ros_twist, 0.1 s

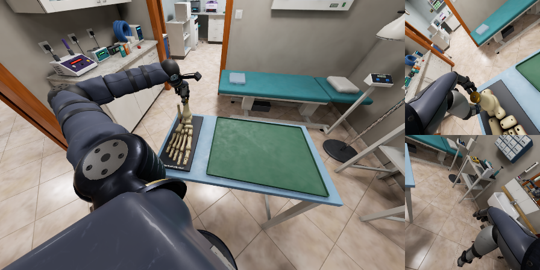R 383 -492 285, 0 0 -100, 99 -17 0, 96, tips 15 -12 123, 21 106 124, 4 106 125, -13 107 122, -28 104 102. L 419 596 189, 0 -1 -100, -73 -69 0, 31, tips 15 -24 125, 24 -70 126, 6 -70 125, -10 -41 66, -21 -39 60. Base. Head 51 48. Camera 100 61 591, 43 52 -74, 77 -63 0

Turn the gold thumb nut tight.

right_twist: {linear: {x: 0.000, y: 0.000, z: 0.000}, angular: {x: 0.00, y: 0.00, z: 0.00}}
right_gripper: {position: 0.096}
right_thumb: {thumb_x: 0.000, thumb_y: 0.000, thumb_z: 0.000}
right_index: {index_x: 0.000, index_y: 0.000, index_z: 0.000}
right_middle: {middle_x: 0.000, middle_y: 0.000, middle_z: 0.000}
right_ring: {ring_x: 0.000, ring_y: 0.000, ring_z: 0.000}
right_little: {little_x: 0.000, little_y: 0.000, little_z: 0.000}
left_twist: {linear: {x: 0.002, y: 0.004, z: 0.000}, angular: {x: 0.02, y: 0.01, z: 2.04}}
left_gripper: {position: 0.031}
left_thumb: {thumb_x: 0.000, thumb_y: 0.000, thumb_z: 0.000}
left_index: {index_x: 0.000, index_y: 0.000, index_z: 0.000}
left_middle: {middle_x: 0.000, middle_y: 0.000, middle_z: 0.000}
left_ring: {ring_x: 0.000, ring_y: 0.000, ring_z: 0.000}
left_little: {little_x: 0.000, little_y: 0.000, little_z: 0.000}
cmd_vel: {linear: {x: 0.000, y: 0.000}, angular: {z: 0.00}}
head: {pan: 0.00, tilt: 0.00}
